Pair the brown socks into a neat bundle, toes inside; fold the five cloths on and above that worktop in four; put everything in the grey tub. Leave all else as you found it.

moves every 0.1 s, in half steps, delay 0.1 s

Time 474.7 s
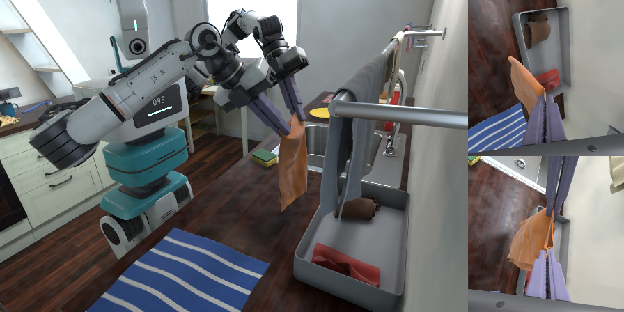C526 R526559397563577514573448455003e424541358 L539559416524580445573448456003e506501526

hold
hold
hold
R504498493 L506498498
R509496487498502499500 L513496494
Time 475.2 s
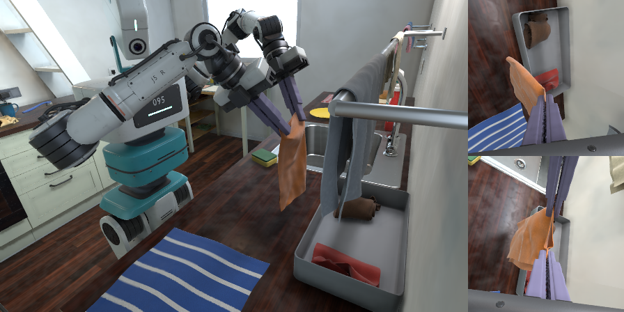C526 R527559397563577514573448455003e424541358 L539559416524580445573448456003e506501526

R514494484 L518494489
R517492481 L519492486498500499500
R521492478498500499500 L523492485
R525492477 L527492484499500498500
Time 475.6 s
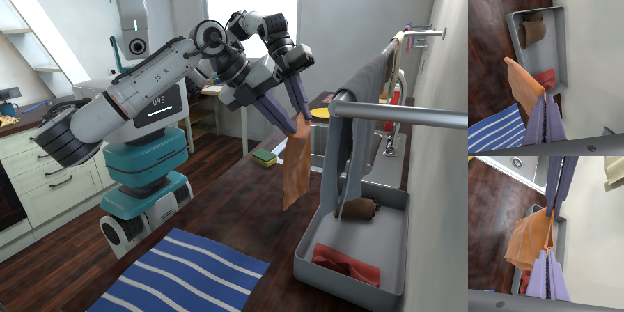C526 R530557394564576513572447455003e425541359 L543558413524580445573448456003e507503523

R527494476496502499500 L529494484499500498500
R527494476 L531496483499500496500
R525496477498502499500 L531496483
R525498477498502499500 L531498483498498499500
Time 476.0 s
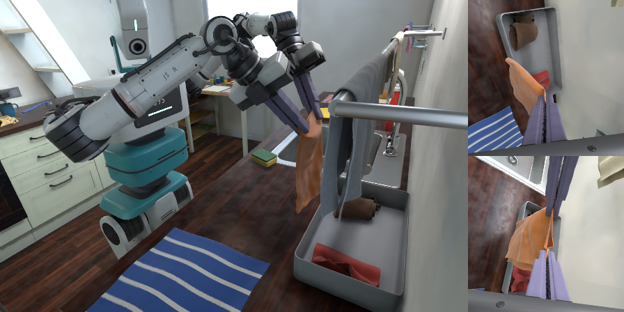C526 R536556390564575513572446456003e429540362 L549557409525579444572446456003e508505519

R529502476498502499500 L533500483498498499500
R532504474498502499500 L535502482e504510476
R532506474498502499500 L535504484499500496500e503510474
R529506477 L533506485
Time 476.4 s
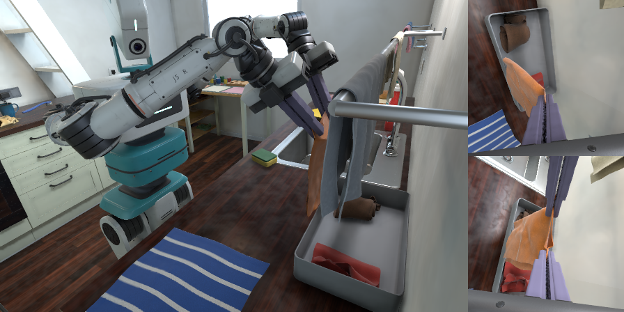C526 R543556385565575512571445456003e432540365 L555557405526579444572445457003e510507513

R520508482 L524508489
R511512489 L515512496
R504520493 L508520500
R500528494 L506528500
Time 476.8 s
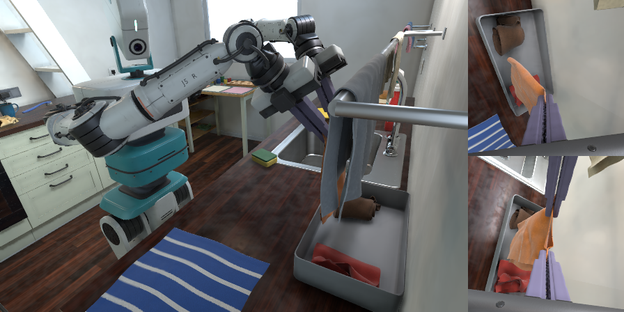C526 R547558383566574512571444456003e435540368 L559559402527578443571444457003e511510509

R500536494 L504534501501500502500
R500542494 L502540501
R501542496 L503540503
R501540496 L505538503
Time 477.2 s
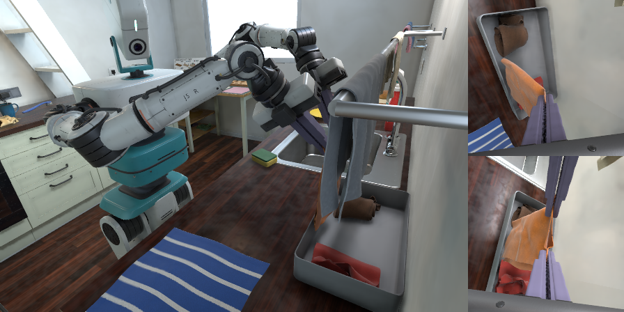C526 R548566382566574512571444456003e435545366 L560567402526578444571445456003e513512509

R502536493 L506536500
R506536490 L508534498499498498500
R508532490498502499500 L512532497
R509528489 L515528496497500497500
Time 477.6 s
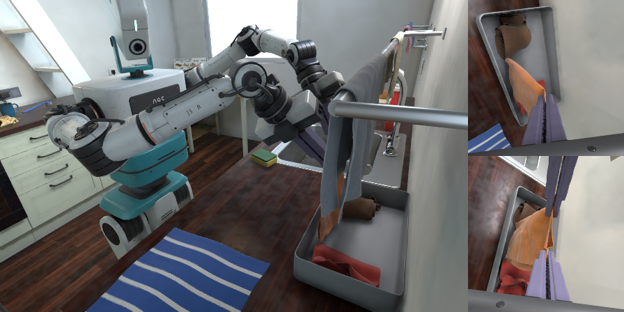C526 R549574382566574512571444456003e434549365 L561574401527578444571444457003e514515509

R516522483495502497500 L519522493496500495500
R522520482495500495500e503504503 L524520489496500495500
R525518479495502495500 L529518486496500495500
R527516478495502495500 L529516486496498495500
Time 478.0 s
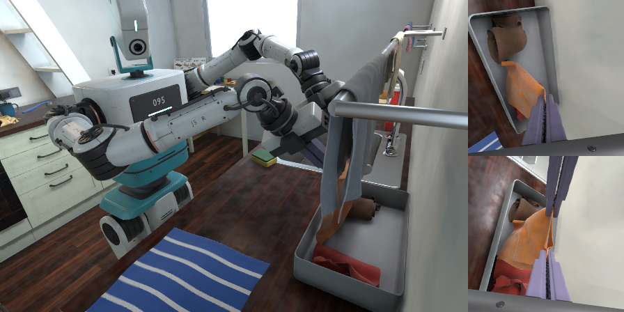C526 R553578379568572510569441458003e435552365 L565579399529576442569441458003e516518507

R526518480 L530516488496498495500e502512483
R523518479496502495500 L528518488496500495500
R523520479494502493500 L527518486496500495500
R522522482495502495500 L526522489496498493500
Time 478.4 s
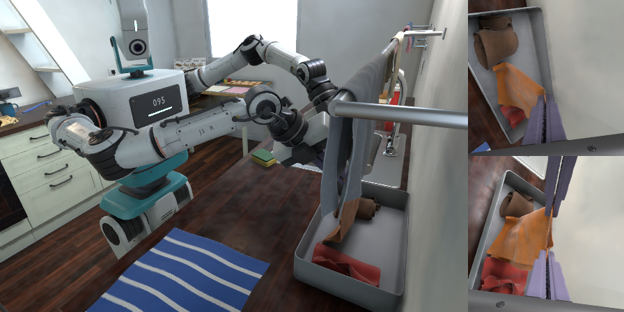C526 R559582376571570509566437459003e438553368 L571582395532573440567438459003e517522503

R520524482495502495500 L526522489496498493500
R520522482494502493500 L524524489496500493500e511530495
R520524482496502493500 L524522489496500493500
R520524482496500495500 L525524491496498495500
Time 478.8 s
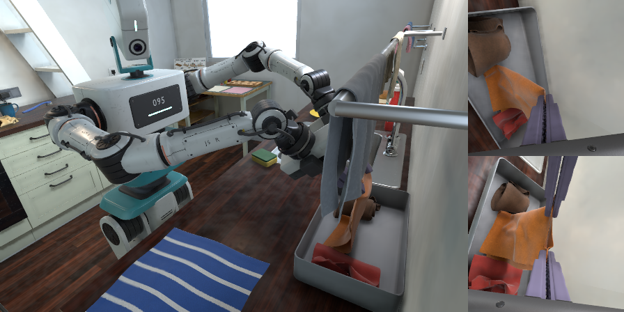C526 R563586373574567506563433461003e440556370 L576587392535570438564434461003e518527500

R520524482495500495500 L522524490496498495500
R520524482495502495500 L522524490496500493500
R520526482495502495500 L525524491496500493500
R522526482496502495500 L526526491496498495500
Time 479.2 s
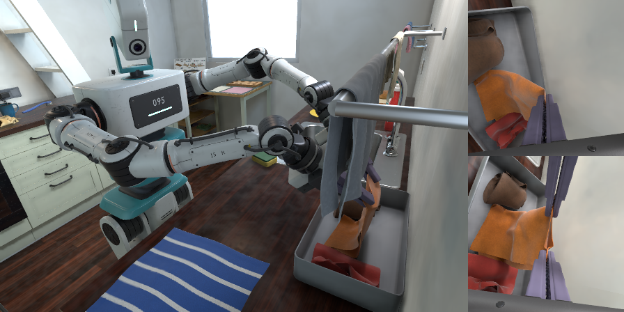C526 R568592370577564505561430463003e442560372 L580592389538567436561430463003e519533497

R524528481496502495500 L528526488495498495500
R523528479495502495500 L528528488496500495500
R522526482495502495500 L526528489496500495500
R520526482496502495500 L525526491496498495500
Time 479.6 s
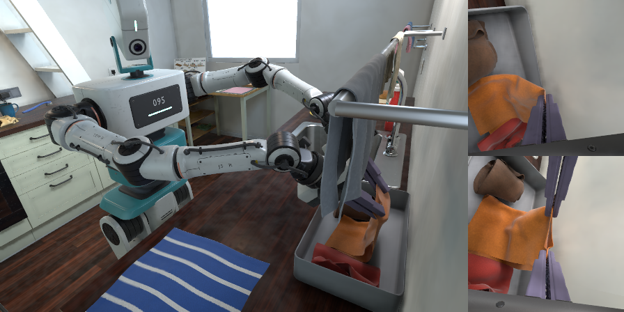C526 R573597367579561504558426465003e445562377 L586598386540564435558427464003e520540493

R517526485496502495500 L521524492496498495500
R513526488 L517524495496498495500
R506524490496502499500 L510524499
R499522496 L501524504
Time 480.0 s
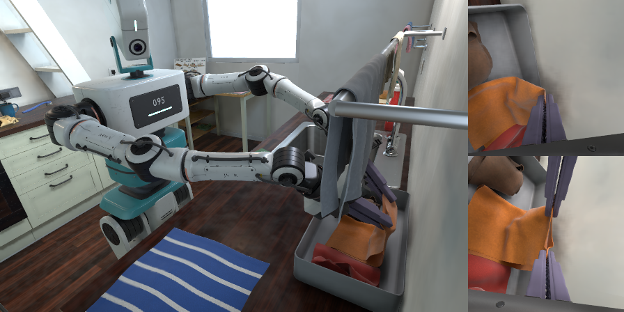C526 R577603365581558503556424466003e449564383 L589604384543561434556424466003e519546490

R488520501501502502500 L491520511501500502500
R475520509504502505500 L480520518504500505500
R471522514504500507500 L475520521504500507500
R471522514504500507500 L475522521505498509500
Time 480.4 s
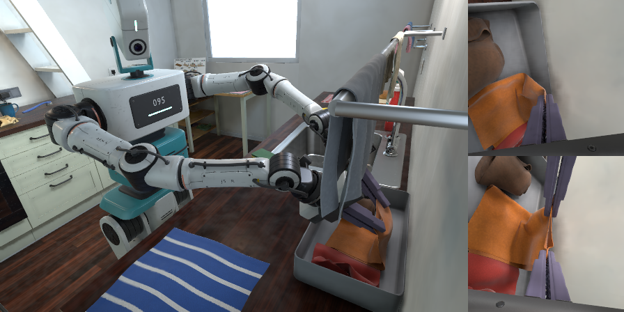C526 R573607367580560503557426465003e446568379 L586608386541563434557426465003e520546491

R473524514505502509500e481502476 L477524521505498509500e507494519
R472524512505502511500 L477522521507500509500
R474520511505500511500 L478522518507500511500
R477520508505500509500 L481518515505500509500
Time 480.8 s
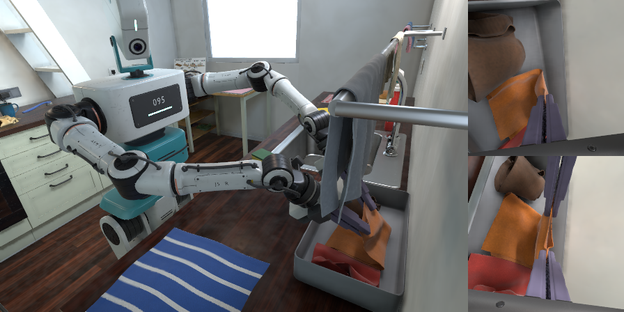C526 R568612370576565505562431462003e442569374 L580613389537568437562431462003e521544495

R483516505504502507500 L485516514504500507500
R487512504504502507500 L491512513504498505500
R490508501 L494506508
hold
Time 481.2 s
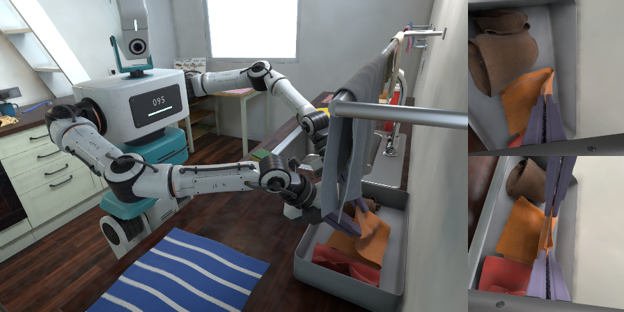C526 R565615372573568507565435460003e440570373 L577615391534571439565435461003e521544496

L501502504501500502500
hold
hold
R498504499501500502500 L504504505502498501500
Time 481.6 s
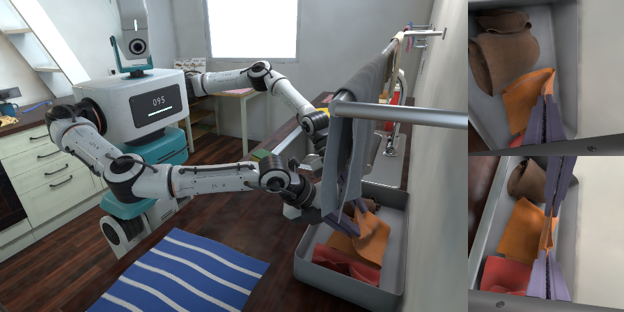C526 R564615372573568507565435460003e440570372 L576616391534572439565436460003e521544496

R497510503501500504500 L502508508
R493516506502502506500 L498514509505496505500
R490520509502502508500 L497518511508496506500
R489522511505500509500 L495520512510496506500
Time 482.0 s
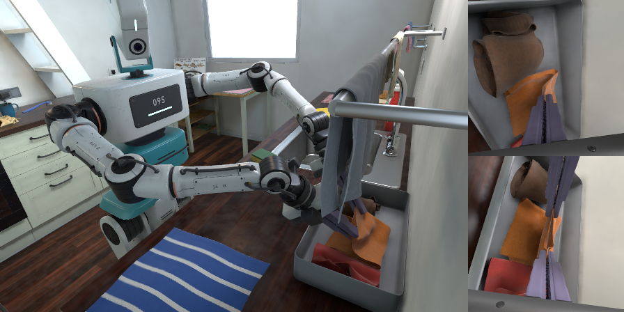C526 R563617374571570508566437459003e441570373 L576618392533574442567438459003e521544495

R489524513505500509500 L497520511510496506500
R489522513505502509500 L495520512510496506500
R489522513505502509500 L495520512509496504500
R489522513505500509500 L495520512510494506500
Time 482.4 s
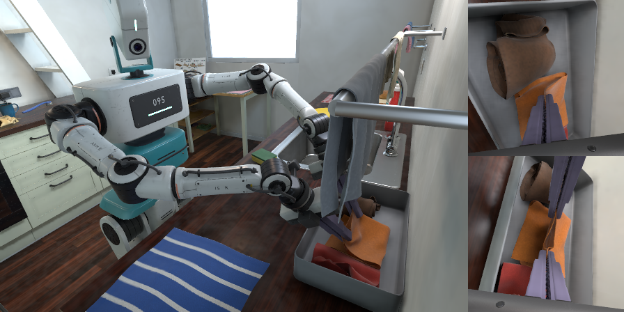C526 R561622377567574511570443457003e441571374 L575622395531580448571444457003e520545493

R489520511505500509500 L493520512510496506500
R490516509504500507500 L494516510507496504500
R494512508504500505515 L496510509507498502515
hold
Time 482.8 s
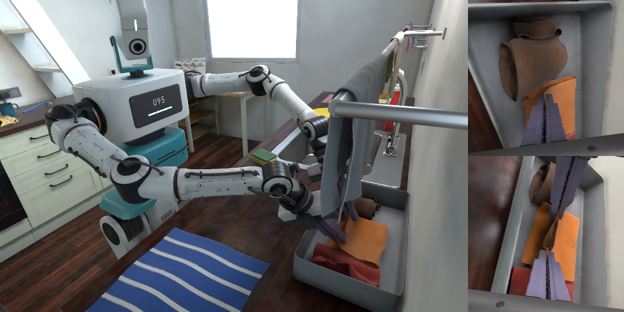C526 R559626379563577513573448455003e442572375 L574626397530584454574449456003e520546491

L501502502
hold
hold
hold
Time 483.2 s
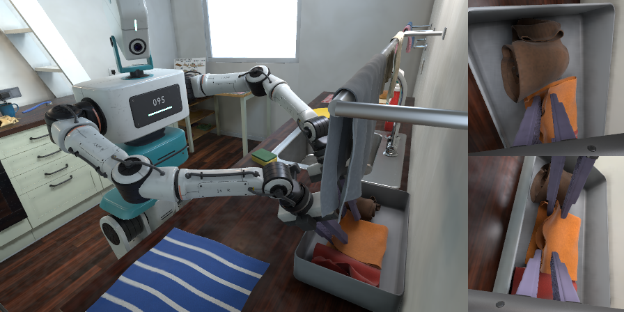C526 R559627379562577513573449455018e442573376 L574626397530584455574450455018e519547491

R501498502 L498498499
R498494501501500502500 L498494499501500502500
R493488498501500504500 L496488501
R489482499501500504500 L493482504501500504500
R487478497501502504500 L494476508503500503500
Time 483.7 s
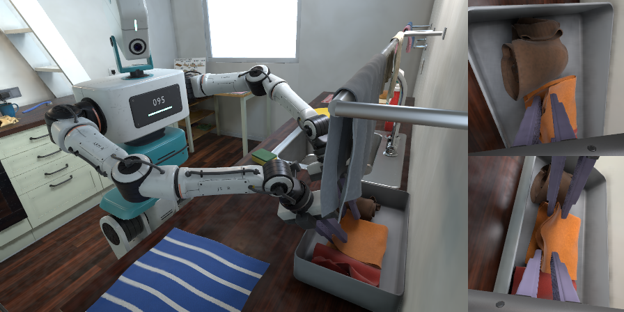C526 R558625379561578514574451455018e442572375 L573625397529585455574451455018e519546491

R487476497500502506500 L492474508503500503500
R484474496500502508500 L492472508504500505500
R484472496502502506500 L492470508504500505500
R484472494502500506500 L492470508504498505500
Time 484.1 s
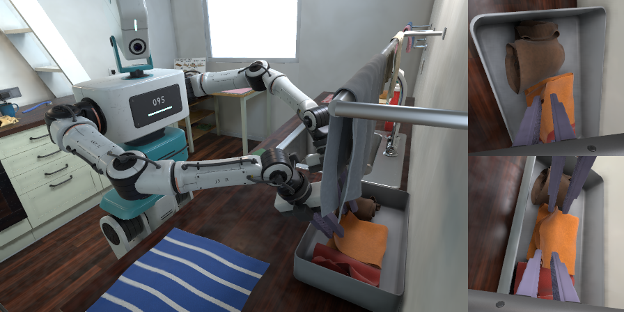C526 R555620378557581513576454453018e442568373 L572619399526586457576454454018e520542492

R482474495500500506500 L492470508
R482472495497502505500 L492472510501500502500
R484474494495502505500 L493472512
R484474494497502505500e497474490 L495472512
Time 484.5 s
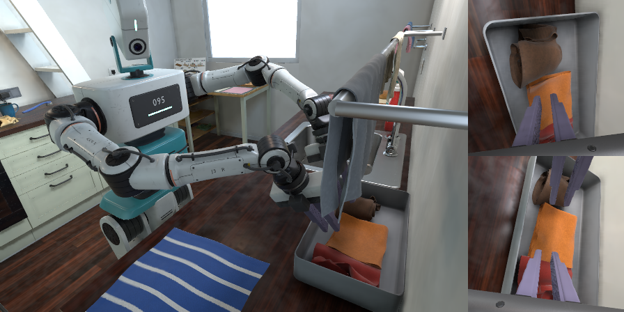C526 R552615377555583513577457453018e440565371 L570614401525588459577456454018e520538494

R484474494497502505500 L495470512501500502500
R483474492497502505500 L493472512
R481472493498502507500 L495472514501500502500
R483472492498502507500 L495474514
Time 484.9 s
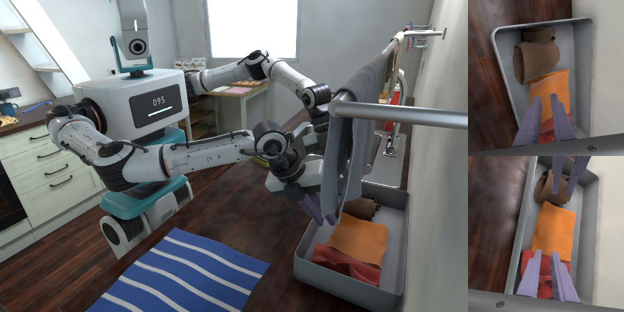C526 R548608376551585509578458453018e439560369 L568606404524588459578457454018e520534498

R484474494497502505500 L495472514502500501500
R483476492497504505500 L496472516
R483476492497502505500 L498474515
R486478494497502505500 L499478513501500502500
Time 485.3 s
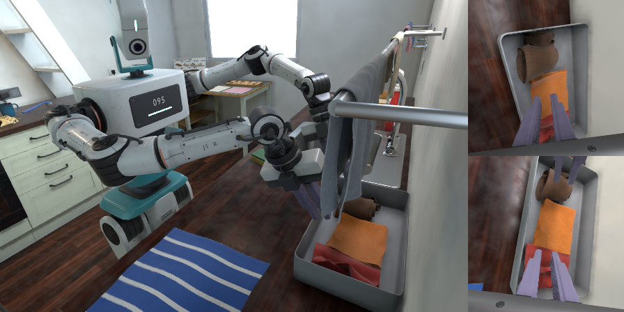C526 R544602374548588506578461452018e438556368 L567600407523589460578458453018e520530501

R488482495 L496484509
R493488496499500502500 L498488507
R495494497 L499492504
hold
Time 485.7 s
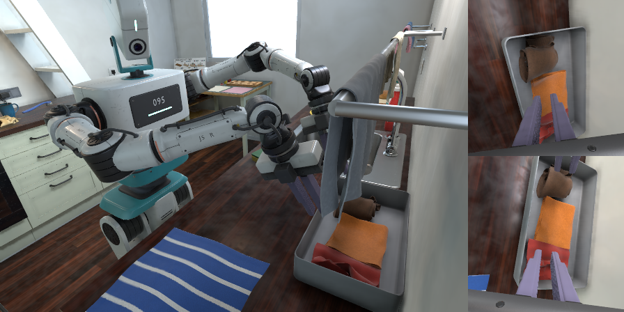C526 R541598373546589504579462452018e437554367 L567596409522589460578459453018e520528504

hold
hold
R486488495497502497500 L492490500497504497500e496484509
R470476490493504496500 L482476503496508493500
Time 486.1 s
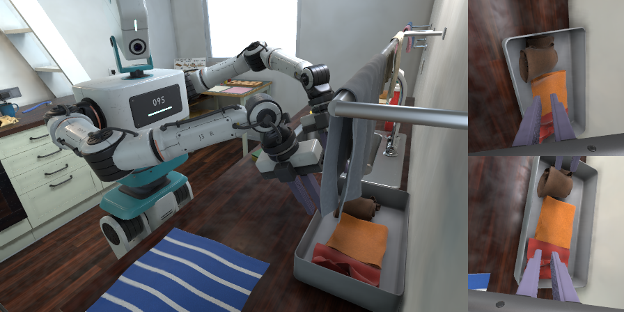C526 R541598373546589504579462452018e437553367 L567596410522589460578459453018e520528504

R453462482490504492500 L472462504495510489500
R446452478487504491503 L469454500492512486503
R443444472485506490500 L466446497489516484500
R441440468484506488504 L465440495489516482504
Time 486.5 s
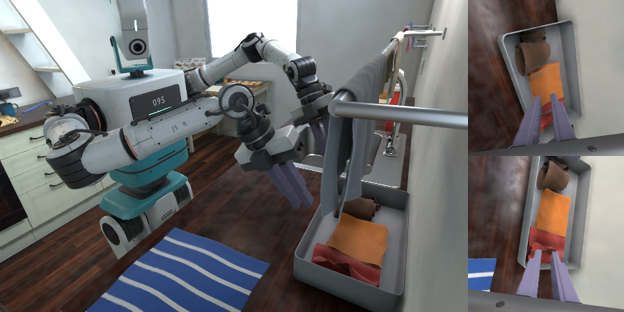C526 R531588368551586494574452453018e427552359 L561587410527584453569449449018e518521511

R443436466482506488500e440474471 L466438491488516480500
R447436465483506490500e444468478 L467438486489518482505
R453436465483506490500e450476483 L470438483489518482500
R456436462482506488500e450482485 L472438481489518482500
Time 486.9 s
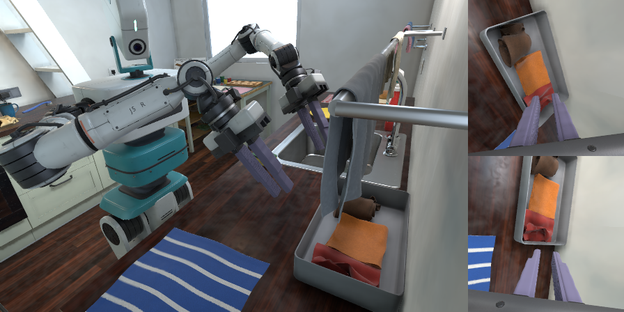C526 R518574360559579481567439457022e413546352 L553573407532575442554435446023e515514518

R460432459482506488503 L473436476489518482500
R464432458482508488500 L476436473489516482503
R470432459483508490500 L480436472489516482500
R474432457485506490500 L479436470489516482500
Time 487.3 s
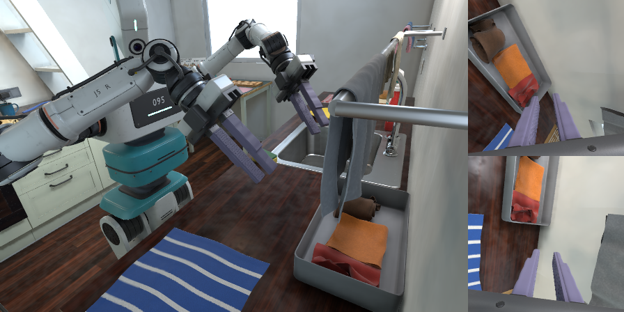C526 R510559351564569467558428463025e403542349 L548559402533565432537424446026e513510522

R478430456484504488500 L483434467487514483500e489486499
R481430453486504485504 L484434465486512485503e488486495
R487428454488502487500 L489434460482508488500
R494428454490500486500 L492432455479504491500
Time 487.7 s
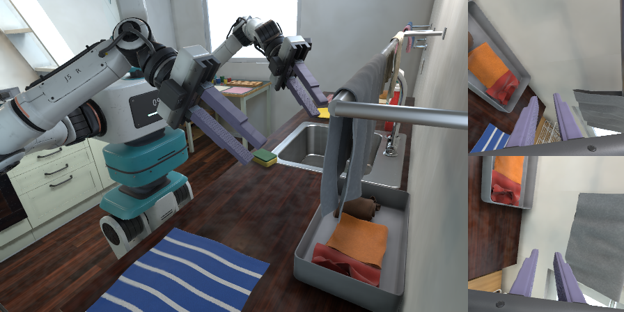C526 R505543341569558458550419469029e396540348 L544544395533554422522416451029e511507522

R497426451489500484500 L494432450479502491500
R500428448490502486503 L495430445479502491503
R507426448492502486500e497484503 L498428440479504491500
R513426449491500484500 L502432439479504491500
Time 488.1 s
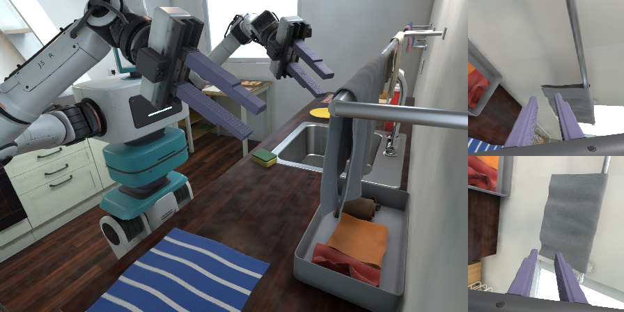C526 R505527330575547454540412475032e394538348 L543528383535538414515408465032e509505516

R515432450490500486500 L504436441479502493500
R515438456490500488500 L505442445482502495500
R513450463493500489500 L504452455486502494500
R511462472495500491503 L504464468490500494503
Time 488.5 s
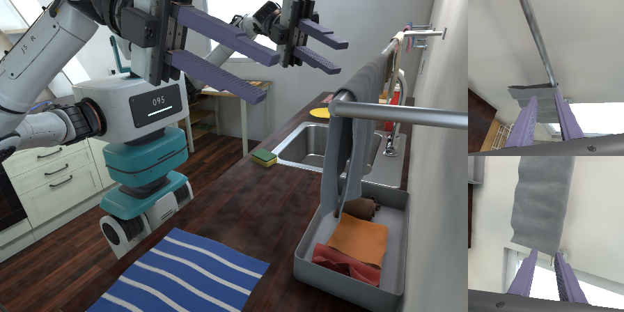C526 R508513320579537451532407481032e395534349 L544515370534525409509403477032e507506506

R506478486 L503480482493500498500
hold
L502500499
hold
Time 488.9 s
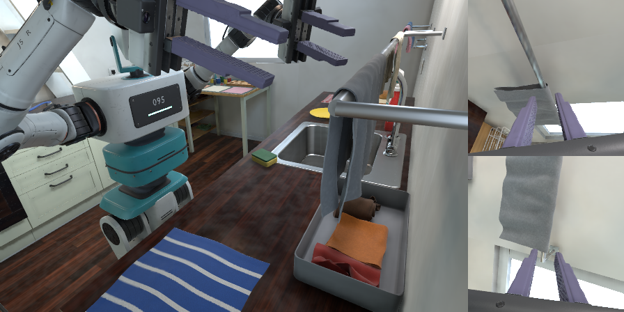C526 R509509317580534451529406482035e397534350 L544511367535520408508402481035e507507502

hold
L500500500
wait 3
R505502496 L502502493
R512506492 L505504486
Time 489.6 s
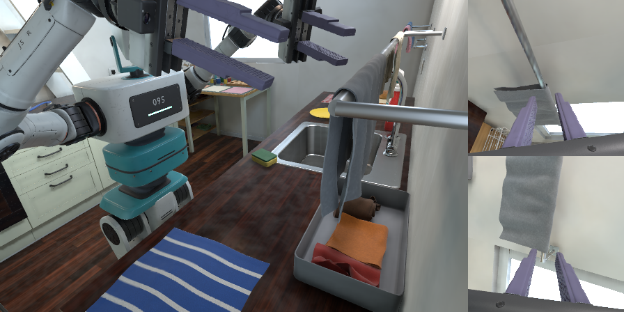C526 R509509317580534451529406482035e397534350 L544511367535520408508402481035e507507502

R522510488 L508506477
R524512483 L510506470
R526512482 L514508467
R528510482 L511508466
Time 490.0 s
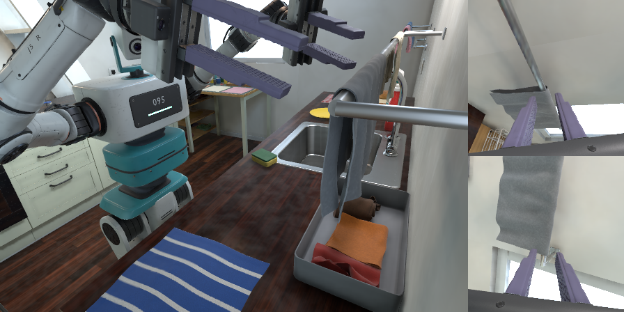C526 R514511314580534451529406482035e400534350 L546513361535521408508402481035e507510497

R529510484 L512508468
R527512484 L512506468
R526512482 L514506467
R528512482 L511506466
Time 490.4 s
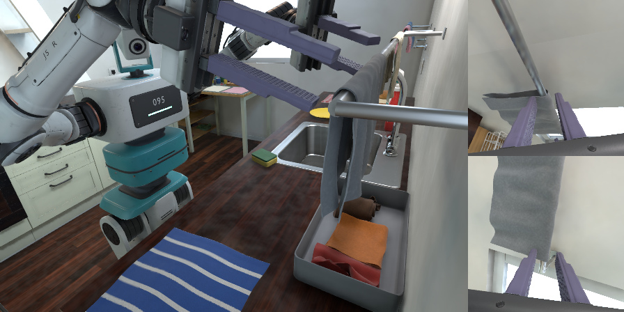C526 R520513311580534451529406482035e405534352 L549514354534521408508402481035e506516488

R528512482 L511506466
R527510484 L512506468
R519508486 L510504475
R512506492 L508504483
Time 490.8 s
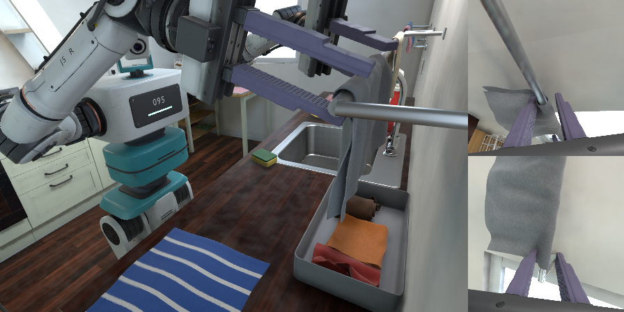C526 R526516307580534451529406482035e411535353 L552516347534521408508402481035e503523477

R505502496
R502500499 L501500498
hold
hold
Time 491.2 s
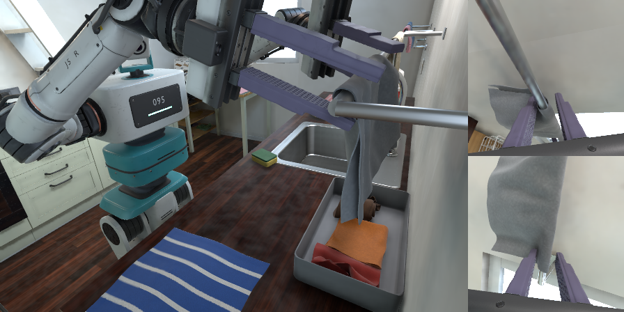C526 R527516306580534451529406482035e412535354 L552516345535520408508402481035e500525473

L500500500
hold
hold
hold
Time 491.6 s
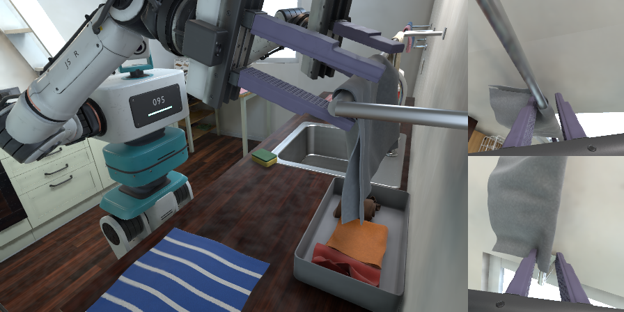C526 R527516306580534451529406482035e412535354 L552516345535520408508402481035e500525473

hold
hold
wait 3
R500500500500500500497 L500500500500500500497
hold
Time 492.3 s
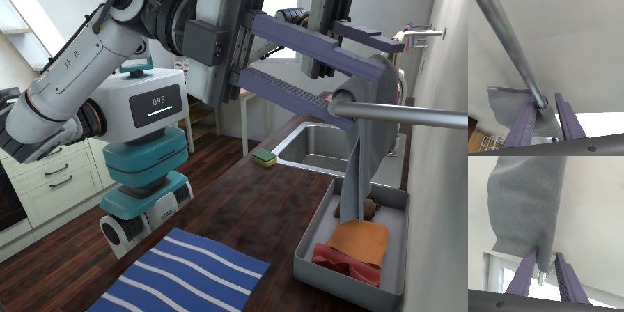C526 R527516306580534451529406482035e412535354 L552516345535520408508402481035e500525473

hold
L500500500500500500497
hold
R500500500500500500497 L500500500500500500497
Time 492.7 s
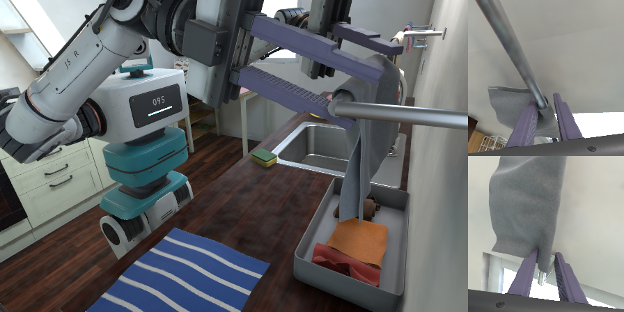C526 R527516306580534451529406482032e412535354 L552516345535520408508402481029e500525473

hold
R500500500500500500497 L500500500500500500497
hold
R500500500500500500497 L500500500500500500497
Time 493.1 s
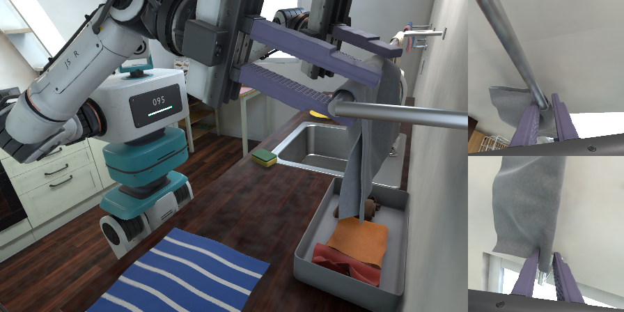C526 R527517306580534451529406482026e412535354 L552516345535520408508402481023e500525473

hold
R500500500500500500497 L500498500500500500497
hold
R500498500500500500497
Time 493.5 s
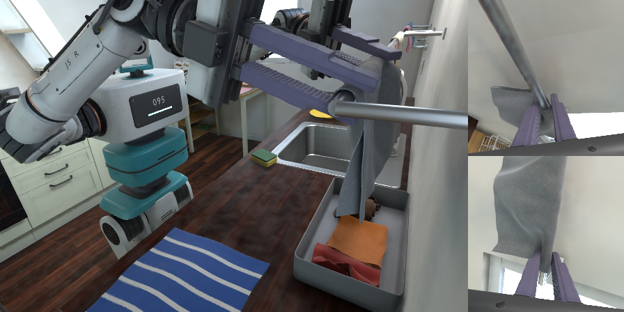C526 R527517306580534451529406482020e412535354 L552517345535521409508402481019e500525473

L500496500499500498500
R502496499499500498497
hold
hold
